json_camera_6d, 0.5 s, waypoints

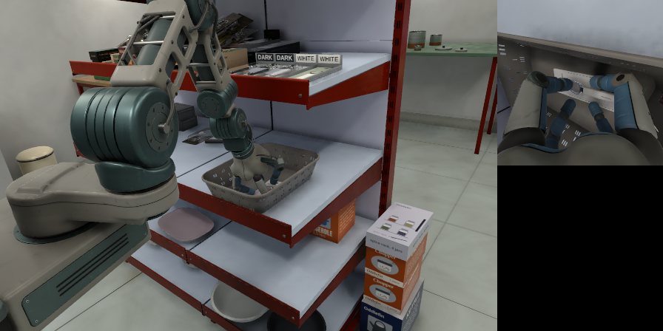R 42 58 1018, 34 60 73, -90 44 6, 48, tips 0 -31 155, 36 0 157, 0 37 157, -25 0 153. Camera 511, -8 -91 -41
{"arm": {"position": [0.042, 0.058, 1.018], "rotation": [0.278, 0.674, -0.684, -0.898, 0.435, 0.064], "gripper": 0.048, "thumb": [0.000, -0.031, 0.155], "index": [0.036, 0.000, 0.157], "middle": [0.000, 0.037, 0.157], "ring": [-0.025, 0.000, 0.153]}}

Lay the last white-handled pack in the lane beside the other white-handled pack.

{"arm": {"position": [0.040, 0.047, 1.011], "rotation": [0.277, 0.673, -0.686, -0.899, 0.434, 0.064], "gripper": 0.034, "thumb": [0.000, -0.030, 0.154], "index": [0.025, 0.000, 0.153], "middle": [0.000, 0.025, 0.153], "ring": [-0.025, 0.000, 0.153]}}
